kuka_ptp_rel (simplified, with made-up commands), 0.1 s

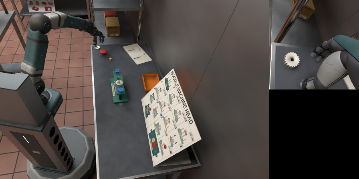R joints 21 23 97 24 0, 632 -200 76, 0 0 -100, 94 -35 0, 55, tips 15 12 125, 24 82 125, 6 82 125. Torso joints 505. Base. Camera -544 -612 883, 68 5 -73, 15 -99 7

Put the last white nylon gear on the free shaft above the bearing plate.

PTP_REL {A1 -0.84, A2 1.82, A3 -1.20, A4 -0.61, A5 -0.10}
